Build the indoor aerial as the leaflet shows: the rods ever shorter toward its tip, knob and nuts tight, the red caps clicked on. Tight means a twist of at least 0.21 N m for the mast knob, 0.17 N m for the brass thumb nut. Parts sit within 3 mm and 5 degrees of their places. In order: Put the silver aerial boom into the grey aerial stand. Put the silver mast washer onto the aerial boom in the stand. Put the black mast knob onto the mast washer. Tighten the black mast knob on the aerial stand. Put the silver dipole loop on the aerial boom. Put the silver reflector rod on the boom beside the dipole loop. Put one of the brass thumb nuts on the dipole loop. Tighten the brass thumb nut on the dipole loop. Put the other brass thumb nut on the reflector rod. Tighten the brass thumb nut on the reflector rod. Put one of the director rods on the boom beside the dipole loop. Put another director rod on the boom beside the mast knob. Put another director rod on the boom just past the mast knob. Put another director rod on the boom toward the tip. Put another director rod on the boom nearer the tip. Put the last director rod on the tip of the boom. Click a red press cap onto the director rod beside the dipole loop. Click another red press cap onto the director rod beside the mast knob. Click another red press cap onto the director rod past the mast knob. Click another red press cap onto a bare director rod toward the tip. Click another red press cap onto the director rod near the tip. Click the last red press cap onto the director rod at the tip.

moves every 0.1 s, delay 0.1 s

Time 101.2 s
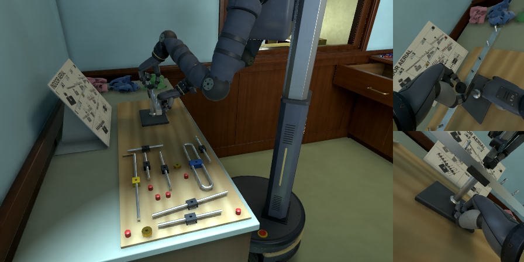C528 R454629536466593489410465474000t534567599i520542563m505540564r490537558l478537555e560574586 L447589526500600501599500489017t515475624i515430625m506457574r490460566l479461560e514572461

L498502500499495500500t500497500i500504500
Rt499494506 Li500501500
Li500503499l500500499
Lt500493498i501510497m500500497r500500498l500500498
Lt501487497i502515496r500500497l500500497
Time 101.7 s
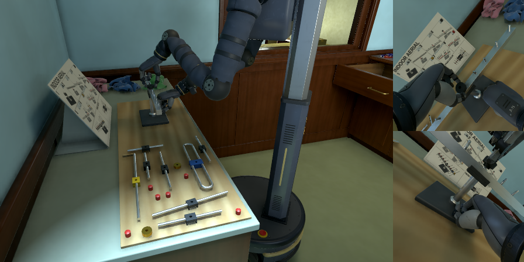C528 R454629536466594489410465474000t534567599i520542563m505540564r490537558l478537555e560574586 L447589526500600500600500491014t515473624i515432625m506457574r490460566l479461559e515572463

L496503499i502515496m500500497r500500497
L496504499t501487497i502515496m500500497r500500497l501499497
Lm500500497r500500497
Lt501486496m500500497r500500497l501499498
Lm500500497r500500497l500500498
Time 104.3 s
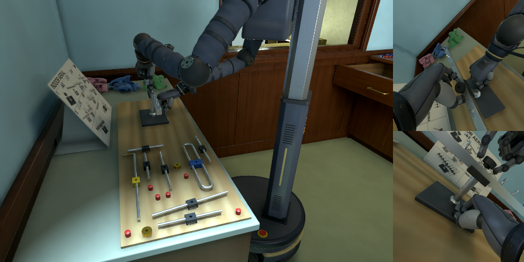C528 R454629536466594489410465474000t534567599i520542563m505540564r490537558l478537555e560574586 L447590526500600499537499407022t516478624i515428625m506455563r490458557l478459551e500556440

L498502501500454500500t499502501m500502508r500502507l500501504e526527521
L497502500500455500500m500500506r500501505l500500503
L497502500499455500500t499496500i500504500m500500505r500500505l501500505
L498502500499454500500t500495500
L499501501499464500500t500495500i500504500
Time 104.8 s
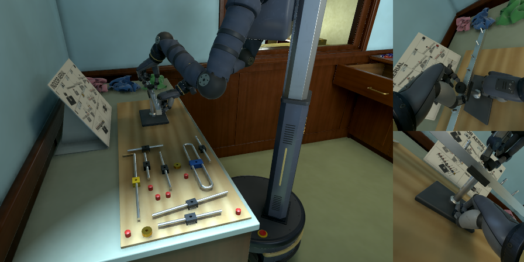C528 R454629536466594489410465474000t534567599i520542563m505540564r490537558l478537555e560573586 L447590526500600501597500477019t515477624i515429625m506457574r490459565l479461559e512570457

L498502501498483500500t500496500i500505500
Rt500493506 Lt500496500i499500500
L498502499t500496499i500505499m500500499l500500499
L498502499500513499500t501490497i502510497m500500497r500500497l500500497
L497502500500535499500t501485496i503516496
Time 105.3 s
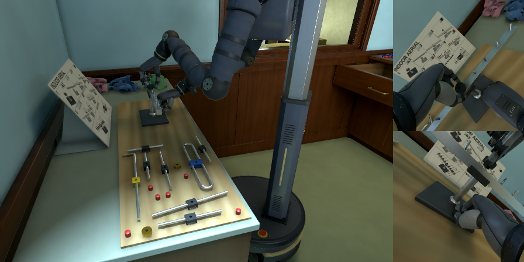C528 R454629536466594489410465475000t534567599i520542563m505540564r490537558l478537555e560573586 L447590526500600500599500484015t516474624i515431625m506457573r490459565l479461559e513571460

L498502499500549499500i502515496m500500497r500500497l501500497
L498501499501554499500m500500497r500500497l501499498
L498501500501555499500m500500497l501499498
L498502499501555499500i502515496m500500497r500500497l500499498
L498501499501555499500e470475493
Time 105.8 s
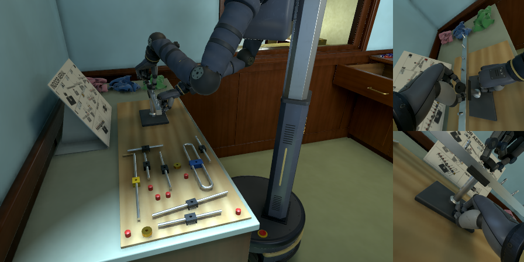C528 R454629536466594489410465475000t534567599i520542563m505540564r490537558l478537555e560573586 L447590526500600498541499409014t516473624i515432625m507457568r490459561l479460555e499554440

L497501499501554499500m500500497r500499497l500500498
Rt499493506 L497501500501554499500
L498501500501555499500t500486496m500500497r500499497l500499498
L498501500501543498500t500493498i501508498m500500499r500500499l500500499
L498501500501521498500t501500500i500500501m500500502r500501501l500500501
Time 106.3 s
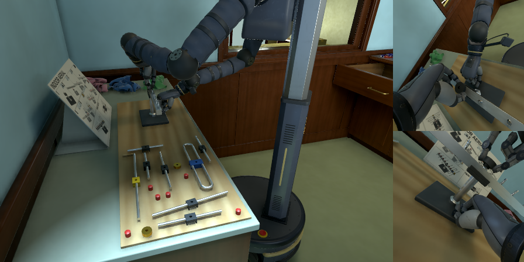C528 R454629536466594489410465475000t534567599i520542563m505540564r490537558l478537555e560574586 L447590526499600499454499411014t516473624i515432625m507457565r490459557l478459552e483547450

L498501500500494499500t500501500i500498500
L498501500500467500500t500502500i500497500
L498502499500450500500t500503500i500496500e529509470
L498501499500446500500t500503500i500498500
L498501500500446500500t499503500i500498500m500500503r500500502l501501502e529512482
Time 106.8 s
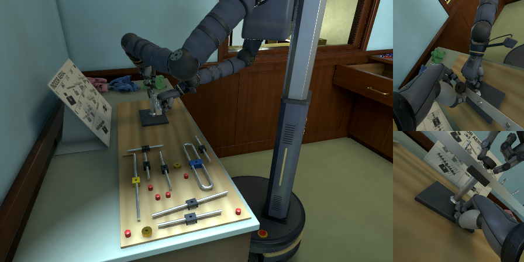C528 R454629536466594489410465474000t534567599i520542563m505540564r490537558l478537555e560573586 L447590526500600499496499400020t516477624i515428625m507457567r490460559l478459553e493550440

L498501501500447500500m500500505l501501504
L498501501500447501500t499502500m500500505r500499504e529526509
L498501501500446501500m500500504r500500504l500501504
L497501500500445501500t500495500i500505500r500500505
L497501500499445501500t500495500
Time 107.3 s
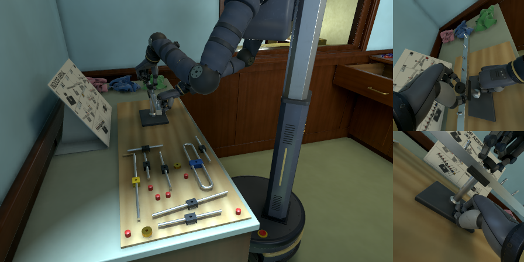C528 R454629536466594489410465475000t534567599i520542563m505540564r490537558l478537555e560574586 L447590526500600500588500452022t515479624i515428625m507457573r490460564l479461559e508564448

L498501500499455500500i500505500
L498501501499477500500t500496500i500505500
Lt500499500i500501500
Lt500497499i501505499r500500499
Lt501491498i502510497m500500498r500500497l501499498
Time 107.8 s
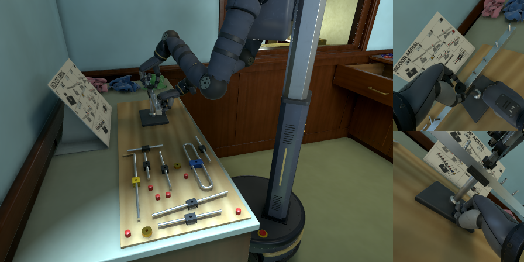C528 R454629536466594489410465475000t534567599i520542563m505540564r490537558l478537555e560574586 L447590526500600500600500491015t515474624i515432626m507457574r490459566l478461559e511570460

L498502499500510500500t501486496i502516495m500500497
L498502500500532499500i502515496m500500497r500500497l501499497
L498502499500549499500t501486496m500500497r500500497
L498501499501554499500i502515496m500500497r500500497l500500498
L498501500501554499500t500487497m500500497r500500497l500500498
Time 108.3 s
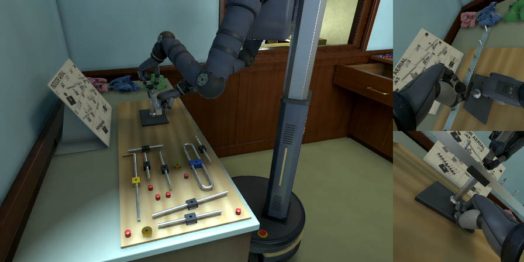C528 R454629536466594489410465475000t534567599i520542563m505540564r490537558l478537555e560574586 L447590526500600499575499434012t516472623i515433625m507457569r490459561l479460556e504560444

L498501500501553499500m500500497r500500497l500500498
L498501500501552499500
L498501499501552499500m500500497r500499497l500499498e473484507
L498501499501552499500
L498501500501553499500
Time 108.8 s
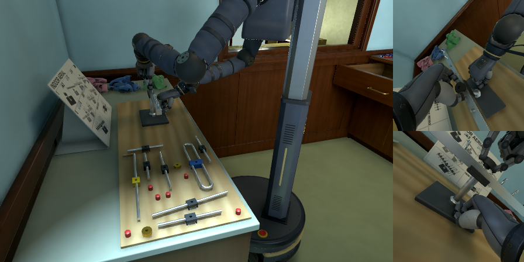C528 R454629536466594489410465475000t534567599i520542563m505540564r490537558l478537555e560574586 L447590526499600499496499400012t516472624i515433625m507457565r490459558l479459553e489548442

L498501500501548498500t500492498i502510498m500499499
L498501500501528499500t500498500i500502500m500500501r500500501
L499501500500502500500t500501500i500499500l500500501
L499501499499473500500t500502500i500497500
L498501499500454500500t500502500i500496500
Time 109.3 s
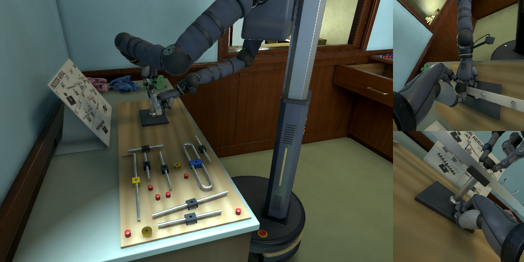C528 R454629536466594489410465475000t534567599i520542563m505540564r490537558l478537555e560574586 L447590526500600500452499412016t515475624i515432625m507457565r490459558l478459553e485547446

L498501499500448500500t501504500i500495500m500500501r500501501l500501501
L498501500500447500500t500504500i500496500m500500505r500501504l500500502e531513481
L498501501501446500500m500500506r500501504l500500503e536526497
L498501501500445501500i500499500m499500506r500501503l500500503e536532510
Rt500493505 L497501500500445501500m499500504r500500502
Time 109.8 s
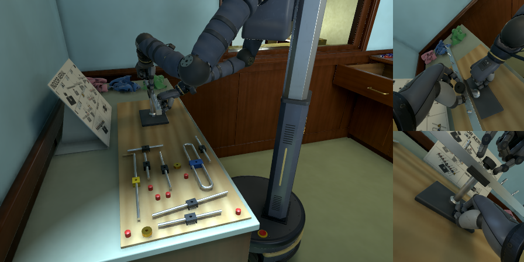C528 R454629536466594489410465475000t534567599i520542563m505540564r490537558l478537555e560574586 L447590526501600499547499412023t516479624i515426625m507457570r491460562l478459555e502557440

L497501500500445501500t499495500i500505500m500499503r499500504l501501504
L497501500499445501500m500499502l501501503
Rt500494506 L497500500499450501500i500505500
L497500500499470501500t500496500i500501500
L498501500499490500500t500499500i500503500
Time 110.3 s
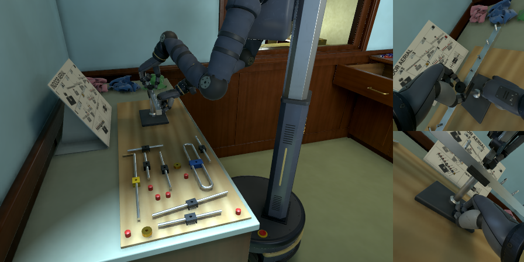C528 R454629536466594489410465475000t535568598i520542563m505540564r490537558l478537555e560573585 L447590526500600500599500490017t515474624i515429626m506456574r490460566l479461559e513570460

Lt501495499i501508498m500500498r500499499l500500499
L497501499500505500500t501490497i502513497m500500497r500500497l500500497
L497502500500525500500t501492498i502511497m500500497l501500497
Rt499493506 L498501500500545500500t500491498i501512498m500500497r500500497
L499501499500553499500t501489498m500500497r500500497l501499498
